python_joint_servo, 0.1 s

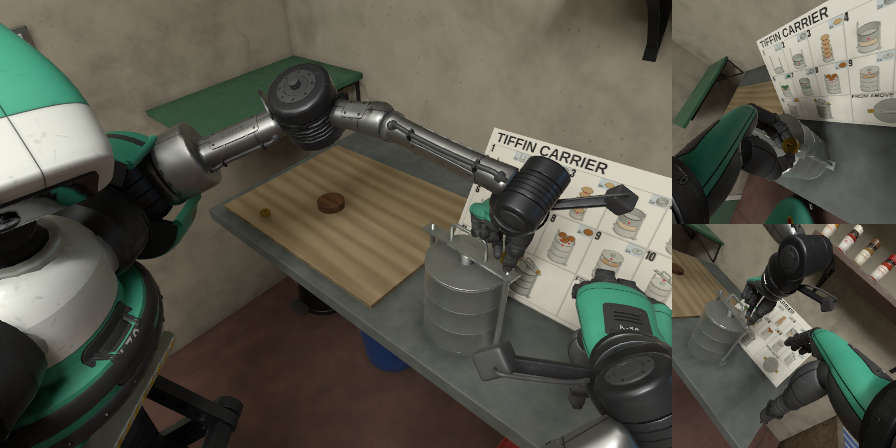R joints 83 7 -36 48 87 -75 -50, 651 38 278, 8 38 -92, 20 90 39, 96, tips 15 -12 123, 21 106 124, 4 106 125, -13 107 122, -28 104 102. L joints 119 20 -117 64 86 -108 127, 604 234 224, 0 4 -100, 6 -100 -4, 15, tips 15 -33 123, 24 -66 125, 6 -60 124, -10 -43 56, -22 -41 51. Torso joints 236. Base. Camera 483 -313 706, -19 78 -60, 98 16 -10
right.servo_j([1.457, 0.115, -0.633, 0.838, 1.524, -1.314, -0.877])
right.gripper.move(0.096)
right.move_thumb(0.015, -0.012, 0.123)
right.move_index(0.021, 0.106, 0.124)
right.move_middle(0.004, 0.106, 0.125)
right.move_ring(-0.013, 0.107, 0.122)
right.move_little(-0.028, 0.104, 0.102)
left.servo_j([2.074, 0.351, -2.039, 1.111, 1.498, -1.883, 2.225])
left.gripper.move(0.015)
left.move_thumb(0.015, -0.033, 0.123)
left.move_index(0.024, -0.066, 0.125)
left.move_middle(0.006, -0.060, 0.124)
left.move_ring(-0.010, -0.043, 0.056)
left.move_little(-0.022, -0.041, 0.051)
torso.move(0.236)
base.move(0.000, 0.000, 0.000)

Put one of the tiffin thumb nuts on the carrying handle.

right.servo_j([1.456, 0.115, -0.633, 0.839, 1.524, -1.314, -0.877])
left.servo_j([2.072, 0.351, -2.038, 1.111, 1.497, -1.882, 2.226])
left.gripper.move(0.000)
left.move_thumb(0.019, -0.051, 0.116)
left.move_index(0.021, -0.047, 0.118)
left.move_middle(0.006, -0.059, 0.124)
left.move_ring(-0.011, -0.043, 0.056)
left.move_little(-0.021, -0.041, 0.051)
